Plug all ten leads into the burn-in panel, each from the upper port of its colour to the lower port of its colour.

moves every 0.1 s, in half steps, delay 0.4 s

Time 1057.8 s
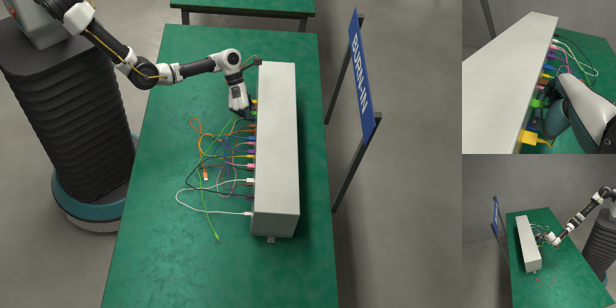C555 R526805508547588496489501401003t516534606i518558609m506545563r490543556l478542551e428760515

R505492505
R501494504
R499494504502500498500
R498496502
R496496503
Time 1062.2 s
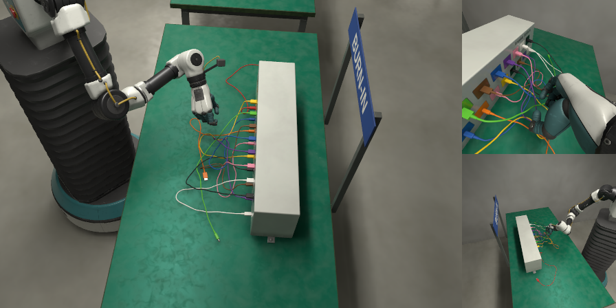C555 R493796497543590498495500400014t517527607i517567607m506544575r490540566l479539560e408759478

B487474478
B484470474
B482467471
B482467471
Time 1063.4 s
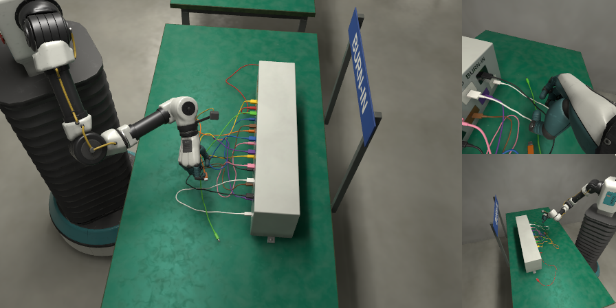C555 R486796440542590490477500403014t517527607i517567607m506544575r490540566l479539560e398759437

hold
hold
hold
hold
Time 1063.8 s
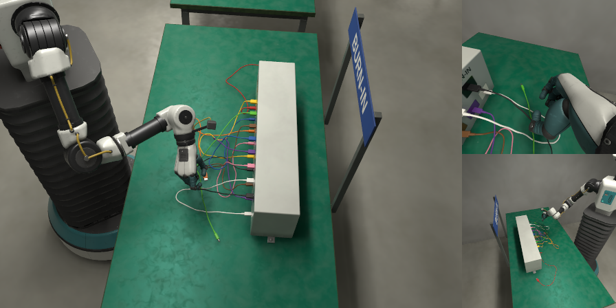C555 R483796431542590489475500403014t517527607i517567607m506544575r490540566l479539560e396759431

hold
hold
hold
hold
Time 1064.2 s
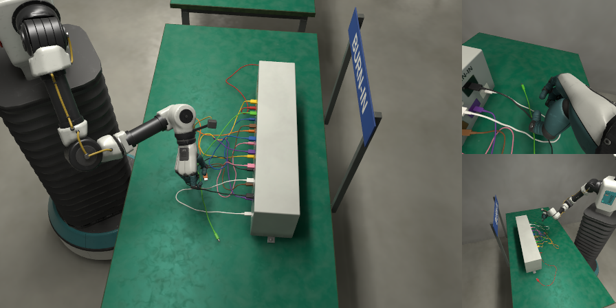C555 R483796432542590489475500403014t517527607i517567607m506544575r490540566l479539560e396759431

hold
R501500502
R501512502e501512497
R499530503e500528496
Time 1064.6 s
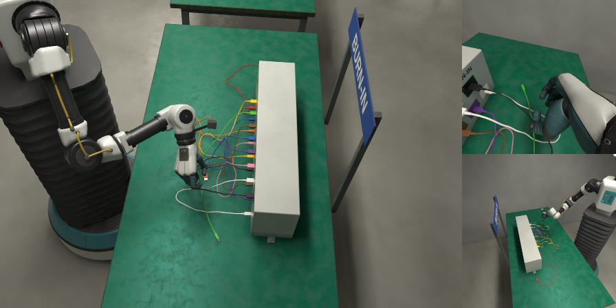C555 R483796432542590489475500403014t517527607i517567607m506544575r490540566l479539560e396759431

R499546503e500544496
R499548503e502546495
R501544502e504542494
R501530502e506534487
R501512502e506516487
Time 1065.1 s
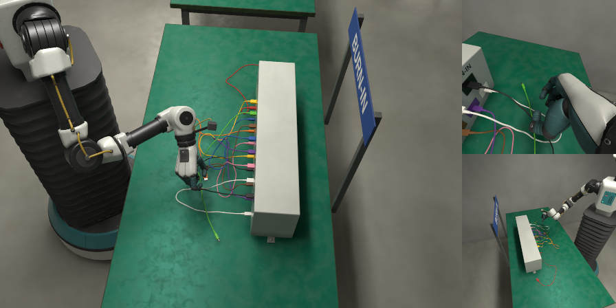C555 R484798432542590489475500403014t517527607i517567607m506544575r490540566l479539560e396762431

hold
hold
hold
hold
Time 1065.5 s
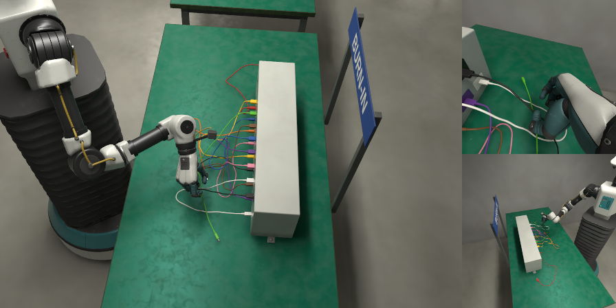C555 R483809432542590489475500403014t517527607i517567607m506544575r490540566l479539560e396771430

hold
R503502486501508502500
R506506470501516504500
R512510451503526508500
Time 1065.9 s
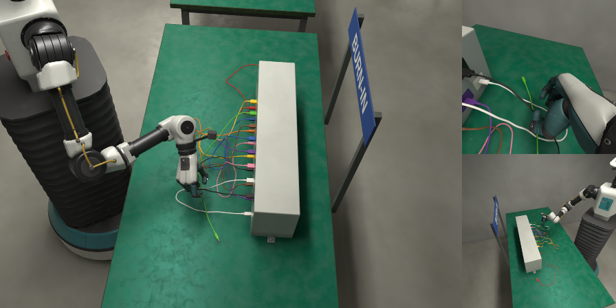C555 R483809432542590489475500403014t517527607i517567607m506544575r490540566l479539560e397771429

R514514439503532509500
R514514433503534509500
R513516431503534509500
R514514433505534509500
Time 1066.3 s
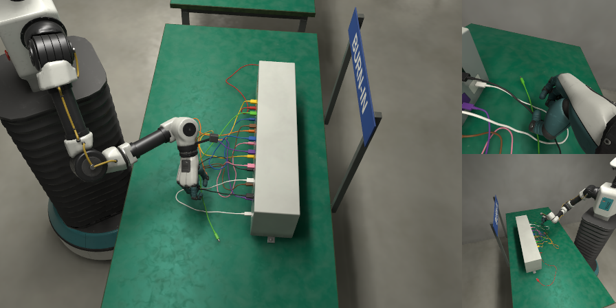C555 R484810429540591487470500405014t517527607i517567607m506544575r490540566l479539560e398770429

R512514436505534509500
R510510447505526507500
R506506466504518505500
R502500482501510502500
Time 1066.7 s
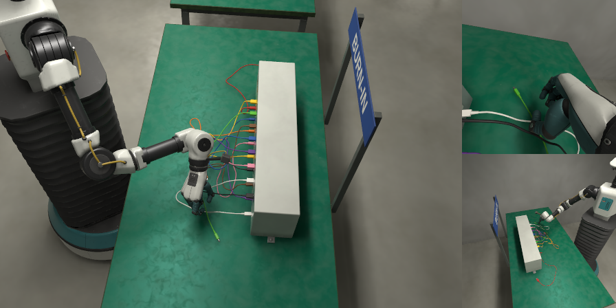C555 R487814415531593482449500414014t517527607i517567607m506544575r490540566l479539560e406766428

hold
hold
hold
R507516495500498500500
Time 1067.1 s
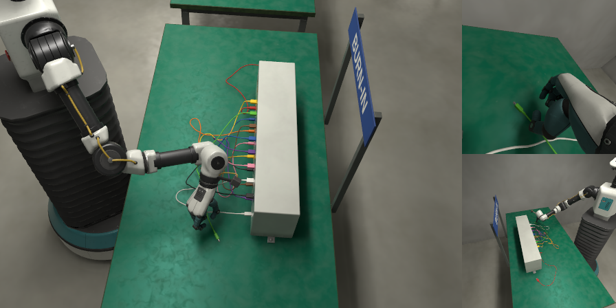C555 R489817404523595480435500424014t517527607i517567607m506544575r490540566l479539560e414764431

R515536490500494500500
R524552485500492500500
R526554484499492498500
R517546489499494498500
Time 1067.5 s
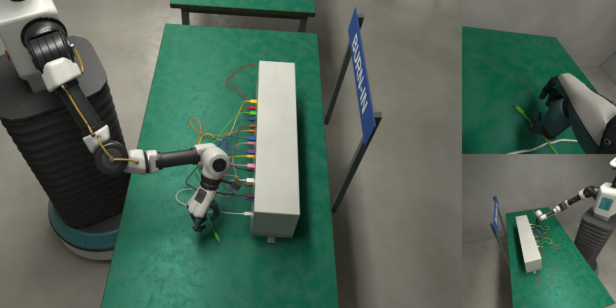C555 R489817403522595480432500426014t517527607i517567607m506544575r490540566l479539560e415764432

R509534495
R502524499
R498520501
R497512503
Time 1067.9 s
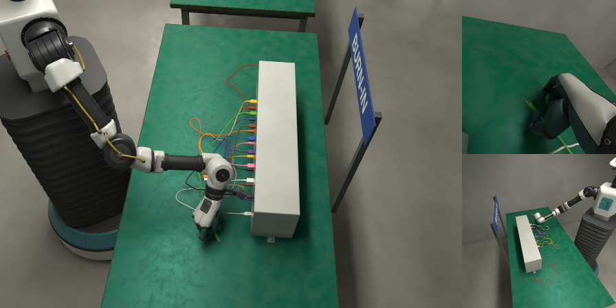C555 R493827400522596481435500424014t517527607i517567607m506544575r490540566l479539560e420767440

R496506501
hold
Rt500498501
Rt499498502
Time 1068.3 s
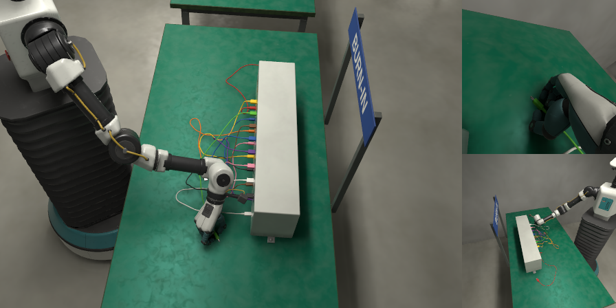C555 R495833399523595481437500423013t517527606i517567607m506544575r490540566l479539560e423768445

Rt500504501i500496501
Rt500504501
Ri500496501
Rt500503501i501495501
hold
Rt500499500i501495500
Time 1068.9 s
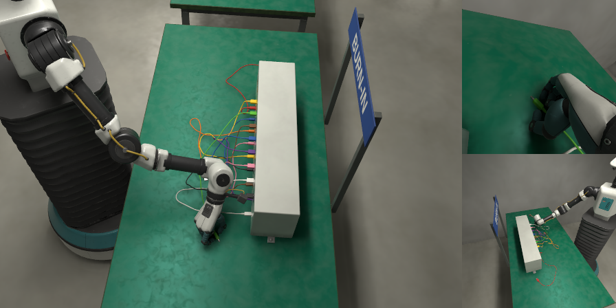C555 R495833399524595481437500423013t517527605i517566607m506544575r490540566l479539560e423768445

Rt499497500i500495500
Ri500495500
Ri500496500
Rt500499501i501496501
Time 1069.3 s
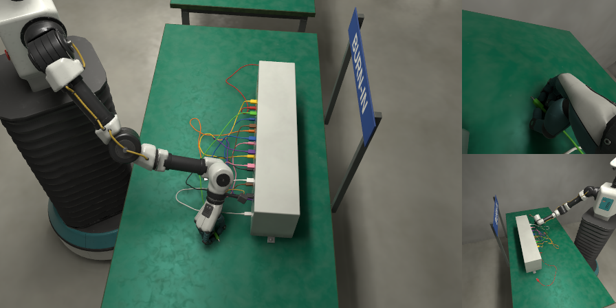C555 R495833399523595481437500423007t518531606i518561608m506544575r490540566l479539560e423768445

Ri501496501
Ri500496500
Rt500503499i500497498m500500499r500500499
Rt501515495i502488492m500500497r500500497l500500498
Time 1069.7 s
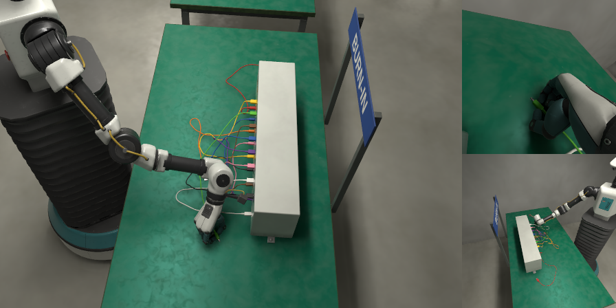C555 R495833398523595481437500423006t518529605i519556607m506544575r490540566l479539560e423768445

Rt502524489i504481485
Rt503525487i505479483m500500497r500500497l501500497
R494496500t503524486i506477482m500500497r500500497
R494482500t503524485m500500497r500500497l501501497
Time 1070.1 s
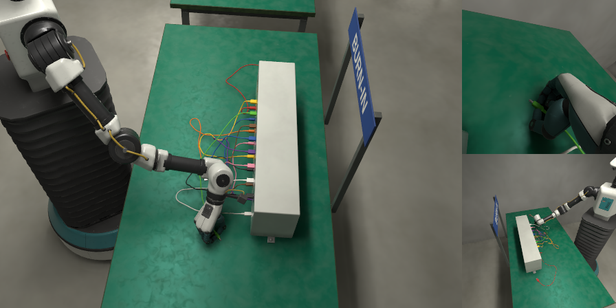C555 R495833399523595481437500423003t518530605i519553606m506544574r490540566l479539559e423768445

R496462500500498500500i506475480m500500497r500500497
R501440502500496500500t503521486i506476480m500500497r500500497l500500498
R508422510500490500500t502517489i505479484m500500497l500500498
R519406516500484500500t501513492i504482487m500500497r500501497l500500498
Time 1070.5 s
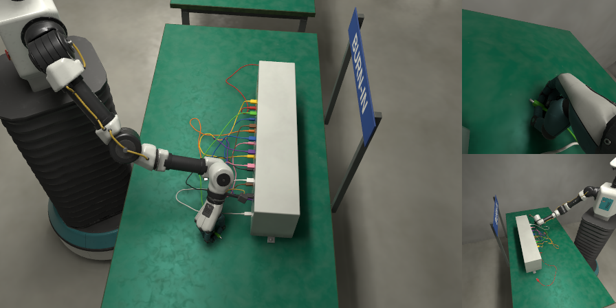C555 R495833399523595481437500423000t518535605i519553607m506544571r490540563l479539557e423768445

R521398527500476500500t500510495i503485490m500500497l500501498
R515402539501468502500t501513492i504482487m500500497r500501498l500501498
R501418553501464502500t502516490i505480485r499501498
R488436564500464500500t503519487i505478482m500501498l500501499
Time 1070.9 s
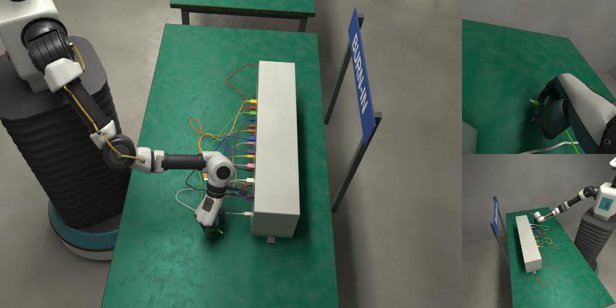C555 R496821400524595482440500420000t518536605i519553608m507544566r490540559l479540553e420766438

R474458574500464500500t503521486i506477480m500501499r499501499
R463474580501462502500t504523484i507475478r500502499
R454490583503462501500
R446510584503466501500r500501500
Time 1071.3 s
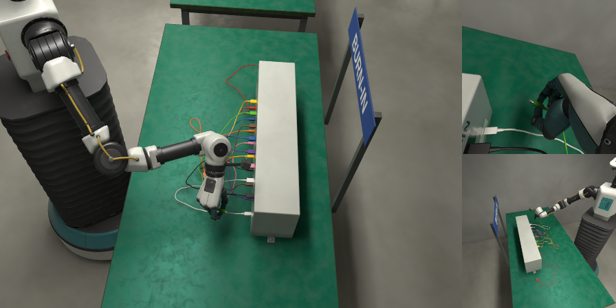C555 R499805407526596487457500410000t517535606i519553608m507544563r490541557l478541551e416760428

R441530582501470502500
R439544576501474502500
R447544564500480500500t503520486i506477480
R459536549500486500500t502517489i505479484r500500499
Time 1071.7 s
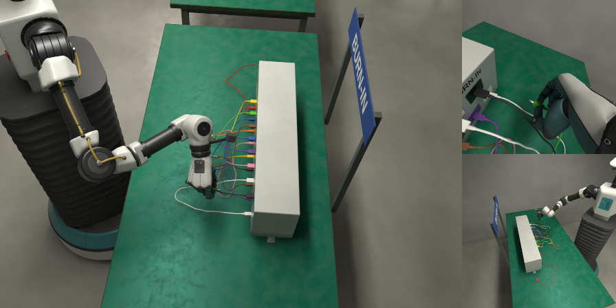C555 R491799425529596495484500401000t517536605i519553608m507545562r490543555l478542551e409755419

R475522531500492500500t502512492i504483487m500501498r500501498l500501499
R488508515t501508495i503486491m500501499r500501499
R498500505502498499500
Rm500500501r500500501
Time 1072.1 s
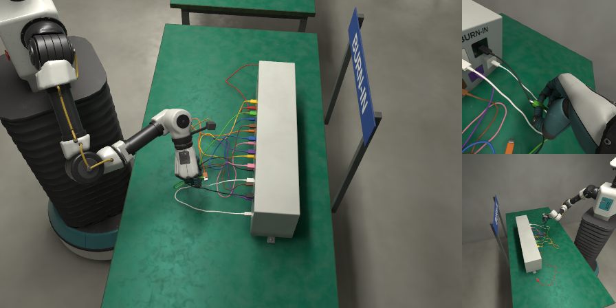C555 R480806438529596500500500400000t517536605i519553608m507545562r490543556l478542551e397767424

hold
hold
hold
hold
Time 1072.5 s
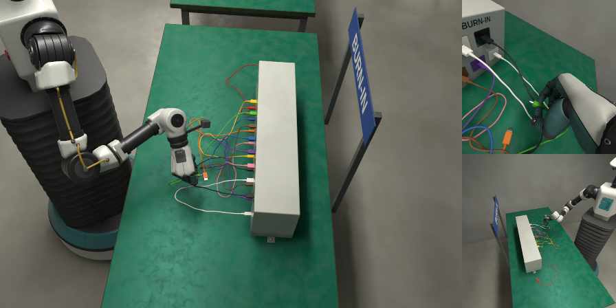C555 R477809442529596501504500400000t517535606i519553608m507546561r490544555l478543550e392771428

R501498504
hold
hold
hold
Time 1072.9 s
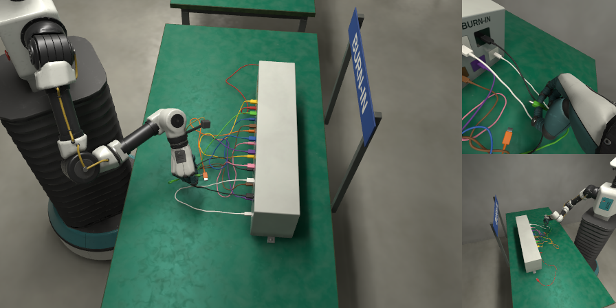C555 R477809442529596502504500400000t517535606i519553608m507546562r490544555l478543550e392771427

B501502501
B505508504
R500498504498500501500 B511518508
B517528512
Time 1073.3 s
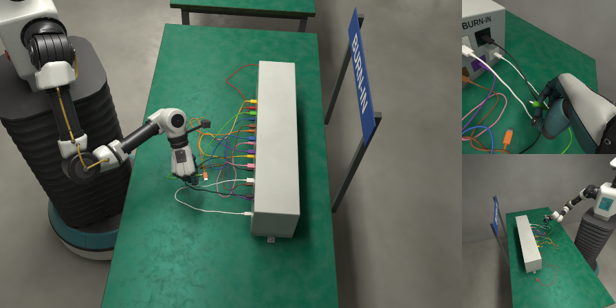C555 R477810442529596502504500400000t517535606i519553608m507546562r490544555l478543550e392771428

B522538516
B526546520
B530552523
B532555524
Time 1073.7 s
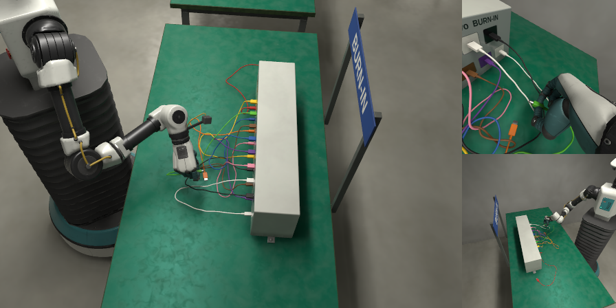C555 R478810449529596502506500400000t517535606i519553608m507546562r490544555l478543550e393772433

B533557525
B532557525
B531555525
B529551523
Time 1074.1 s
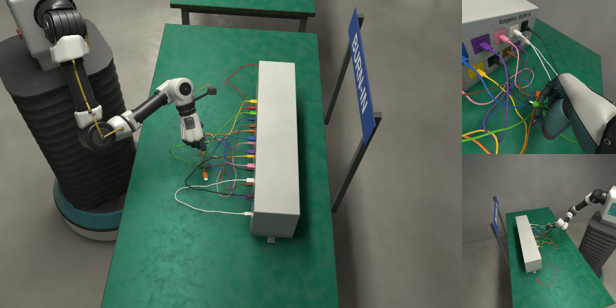C555 R483809481529596503512500401000t517535606i519553608m507546562r490544555l478543550e398772458

B527545520
B523538517
B517529513
B511520509
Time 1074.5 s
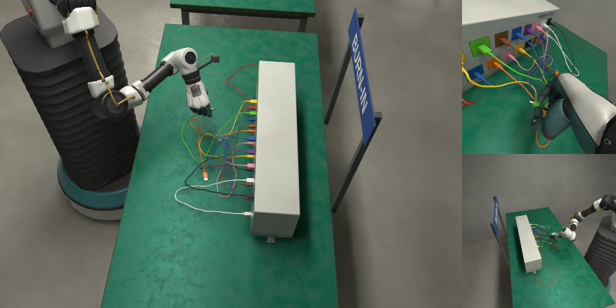C555 R486810515528596505518500402000t517535606i519553608m507546562r490544555l478543550e403772489

B505510504
hold
hold
hold
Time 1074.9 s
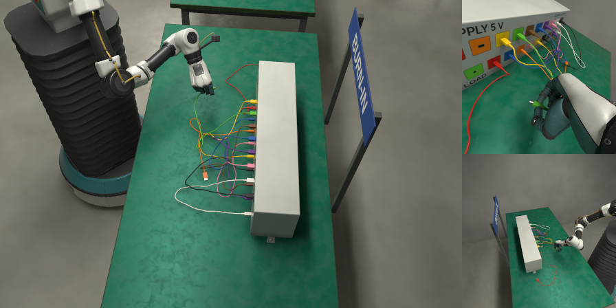C555 R486810543528596506524499403000t517535606i519553608m507546562r490544555l478543550e405771511

hold
hold
hold
hold
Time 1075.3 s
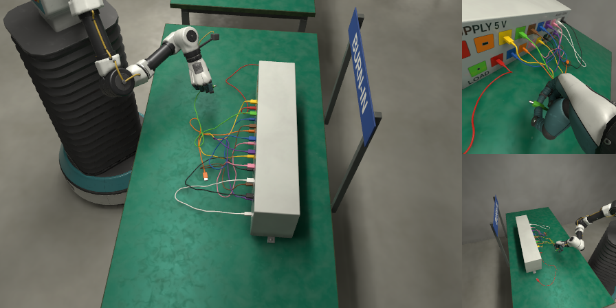C555 R486810544528596507524500403000t517535606i519553608m507546562r490544555l478543550e405771514

hold
R514502524500504500500
R528508552500506500500
R547514582500512500500t502511493i503485489m500499501l501499501
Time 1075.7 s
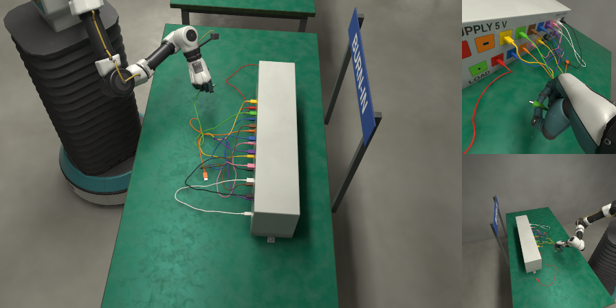C555 R486810545528596507524500403000t517535606i519553608m507546562r490544555l478543550e405772514

R562520588500516500500t502509494i503486490
R579530565500522500500t502511494i503485490
R588538523498526500500t503514492i504483487
R578536466500526498500t503516490i504481485
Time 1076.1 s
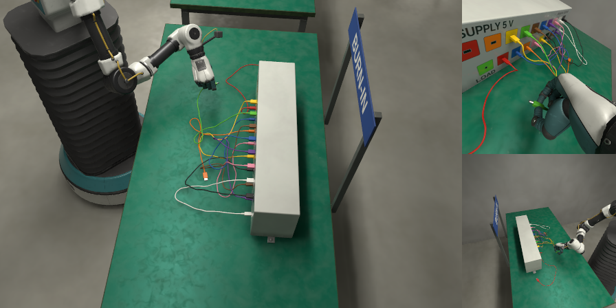C555 R490811551528596506521500402000t517535606i519553608m507546562r490544555l478543550e406778524

R558528426500522498500t503519488i505479483
R532518416500516498500t504521486i506477481
R516508433500512498500t504523484i506476478
R504502463
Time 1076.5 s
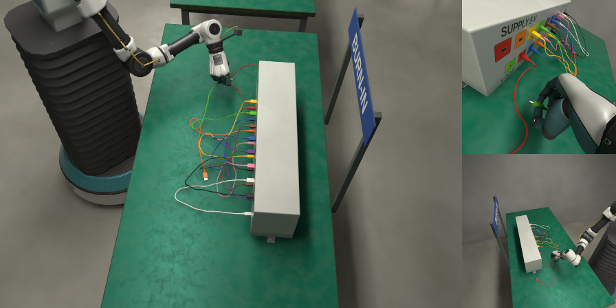C555 R506818561528596501505500400000t517535606i519553608m507545563r490544556l478542551e416782551

Rt503520487i505478482m500501499
Rt502515491i504481486m500501498r499501498l500501499
Rt502511493i504484489
Rt502509495i503486491r500500499
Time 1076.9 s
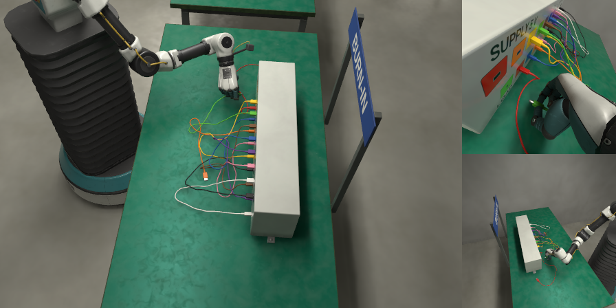C555 R513822547528596498495500400000t518535605i519553608m507545563r490544556l478542551e423777547

Rm500500501
hold
R496496499
hold
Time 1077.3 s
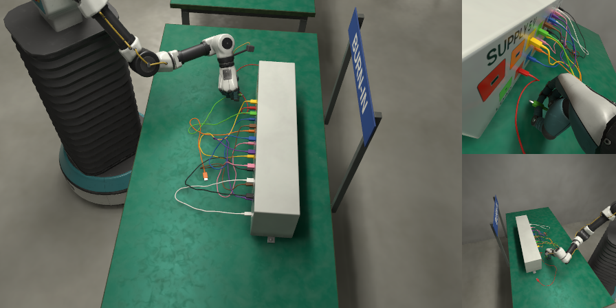C555 R513822546529596498495500400000t518535606i519553608m507546561r489544555l478543550e424777546

hold
Rt501510494r500500501l500499501
hold
hold
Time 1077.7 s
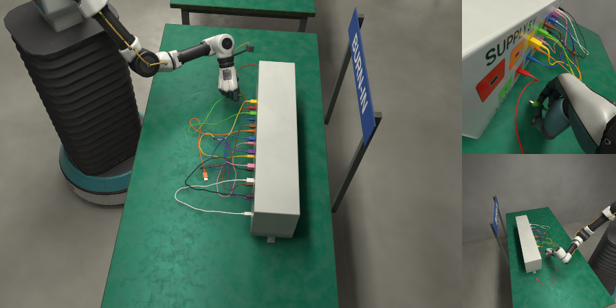C555 R513822545529596498495499400000t518534606i519553608m507546562r490544555l478543550e423777546

R512496500
R526498498500498498500
R536498497
R536498497500498498500
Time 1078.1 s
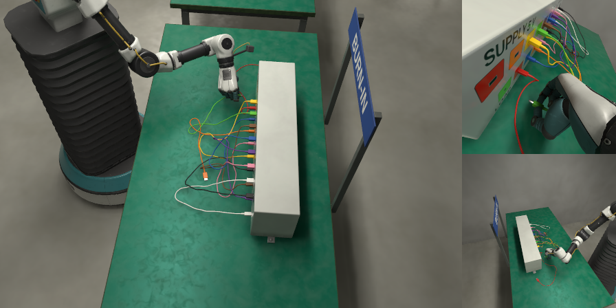C555 R513822545529596498495500400000t518534606i519553608m507546562r490544556l478542550e423777546

R536496497
R532498497499498496500
R522498499
R512498500
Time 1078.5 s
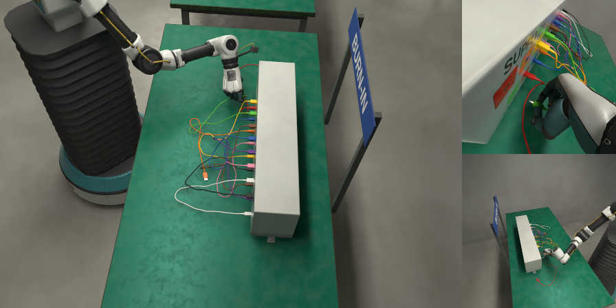C555 R517822545529596498496499400000t518534606i519553608m507546562r490544556l478542551e426776548

R504496501
hold
R498496500
hold
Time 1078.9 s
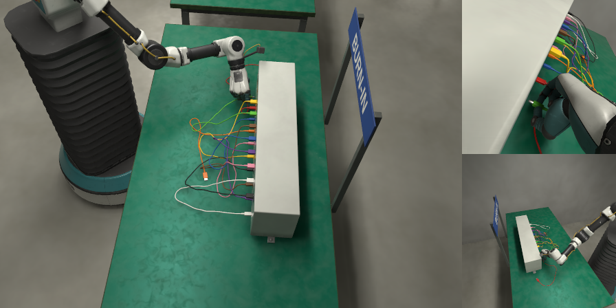C555 R524823544531595498497499400000t518534606i519553608m507546562r490544556l478542551e431773552

hold
R498496500501500494500
R498498500500500486500
R496500501499500482500
R496500501500500484500
R498498500500500490500
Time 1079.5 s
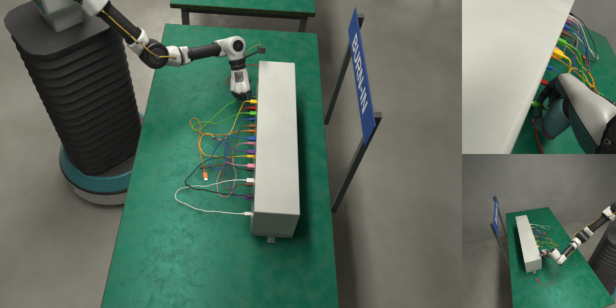C555 R525823544531595498497499400000t518534606i519553608m507546562r490544556l478542551e432773553

R498496500
hold
hold
R500496500
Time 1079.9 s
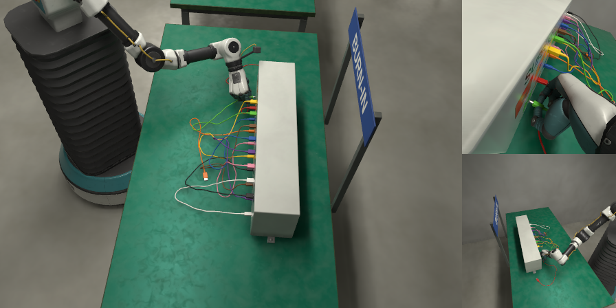C555 R525823544541591498497500400000t518534606i519553608m507546562r490544556l478542551e428775550

hold
R500496500
R500496500
R502494500
hold
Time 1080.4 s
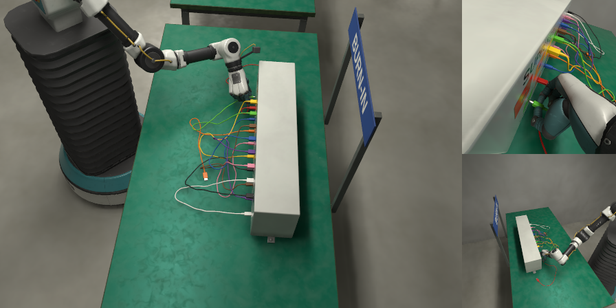C555 R526823544542591498497500400000t518534606i519553608m507546562r490544556l478542551e428775550

Rt502513492i504484488m500499501l501500500
R500494502t502515491i504482486
Rt503518488i505480483
Rt504520486i506478481
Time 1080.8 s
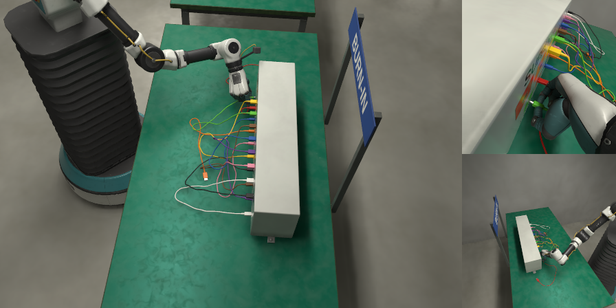C555 R526823544542591498496500400000t517534606i519553608m507546562r490544556l478542551e428775550

Rt504523485i506476479
R500494502498500500500t504523484i506475478
R500494502498500502500
R500492502501500506500
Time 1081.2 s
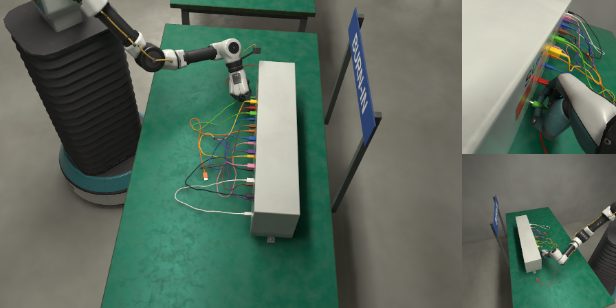C555 R526823544542591498496500400000t517535606i519553608m507545563r490544556l478542551e428775550

R500492502501500508500
hold
R502494502
hold
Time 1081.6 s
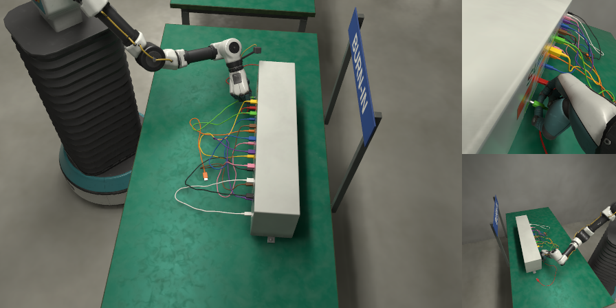C555 R526823544541591498496499400000t517535606i519553608m507545563r490544556l478542551e429775551

hold
hold
R500494502501502504500
R501492504502506510500
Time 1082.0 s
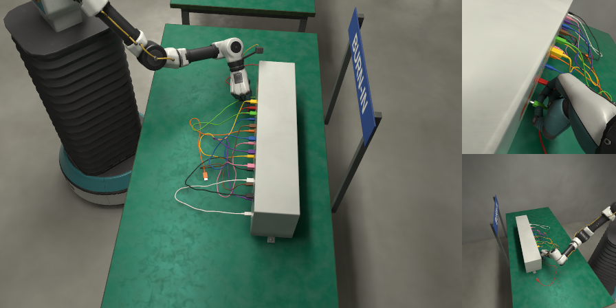C555 R526823544537593498496499400000t517536606i519553608m507545563r490544556l478542551e430774552

R503492504500508512500
R503492504500508512500
R503492504502504512500
R501490504502502512500
R503492504502502510500
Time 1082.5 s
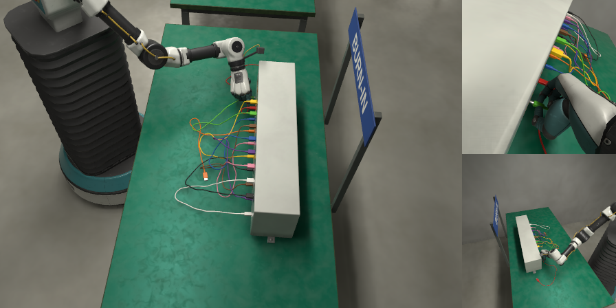C555 R526823544535594498495500400000t517536606i519553608m507545563r490544556l478542551e432773553

R503492504501502508500
R503492504501500504500
hold
hold
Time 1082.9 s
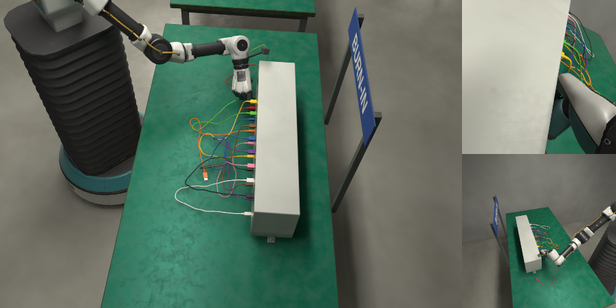C555 R526823544526596497491500400000t516536605i519553608m507545563r490544556l478542551e436770557

R502494502500500502500
R503492504501500506500
R504492501501496506500
R504494501500494502500
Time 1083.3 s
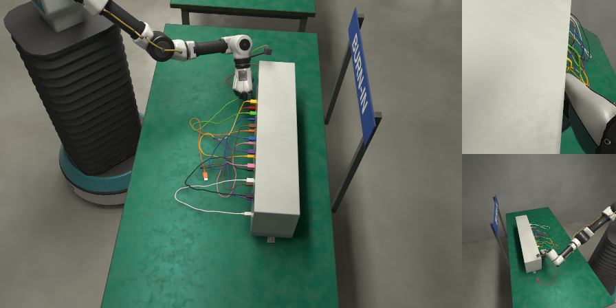C555 R526822544523597497490500400000t516536605i519553608m507545563r490544556l478542551e437768558

R505496503499498494500
R505496503499504492500
R505494505499506496500
R505492505500506502500
